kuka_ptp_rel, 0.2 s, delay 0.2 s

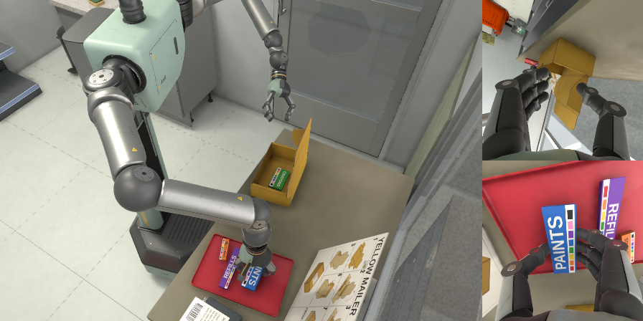R joints 95 55 -122 84 -62 6 -52, 538 -428 877, 0 0 -100, -99 16 0, 39, tips 0 -29 145, 23 28 146, 0 28 146, -23 28 146. L joints 86 71 -120 115 -11 21 -21, 478 153 970, 21 -83 -52, 92 34 -17, 45, tips 0 32 145, 23 -30 146, 0 -30 146, -23 -30 147. Torso joints 799. Base. Camera 645 -867 1934, -20 61 -77, 96 28 -3

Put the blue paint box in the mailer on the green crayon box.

R: PTP_REL {A1 0.12, A2 0.03, A3 0.07, A4 0.07, A5 -0.18, A6 0.03, A7 0.02}
R: GRIP(24.0)
L: PTP_REL {A1 -0.02, A2 -0.05, A3 0.01, A4 -0.06, A5 0.01, A6 0.01, A7 0.02}
L: GRIP(44.3)
